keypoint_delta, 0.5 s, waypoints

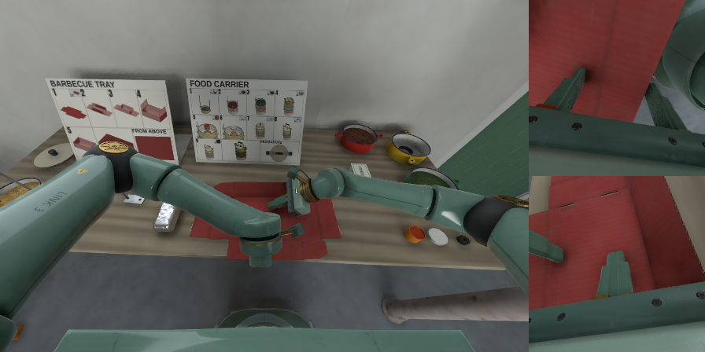R 26 514 286, -77 64 2, 2 -1 100, 0. L -8 523 158, 0 98 18, -1 18 -98, 80. Base. Head 0 52. Camera 531, 0 78 62, 100 0 0

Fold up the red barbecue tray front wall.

R500512499501501499501501499 L500500507500501499500501499
